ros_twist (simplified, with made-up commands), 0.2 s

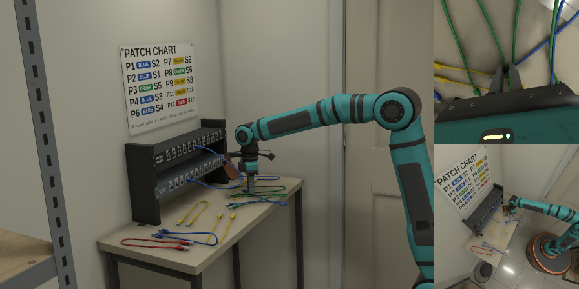R 741 15 24, 1 0 -100, -69 72 -1, 14. Camera -175 1374 599, 60 -76 -23, -79 -61 -6

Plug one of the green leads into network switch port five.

twist: {linear: {x: 0.001, y: 0.000, z: 0.004}, angular: {x: 0.02, y: 0.01, z: 0.00}}
gripper: {position: 0.000}
